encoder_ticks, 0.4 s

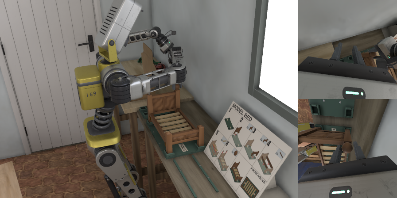R joints 89 -14 -87 59 -92 92 -34, 435 141 200, 0 0 -100, 96 30 0, 37. L joints 93 76 -79 110 -88 63 6, 500 294 316, 56 -32 -76, -50 -87 0, 33. Torso joints 446. Base. Camera -134 -1393 933, 22 87 -44, 96 -28 -6
3066,1886,1054,2721,1003,3093,1663,37,3105,2908,1153,3296,1047,2765,2112,33,446,0,0,2048

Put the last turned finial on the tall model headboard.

3070,1883,1047,2716,1013,3090,1072,37,3105,2908,1153,3296,1047,2765,2112,33,446,0,0,2048
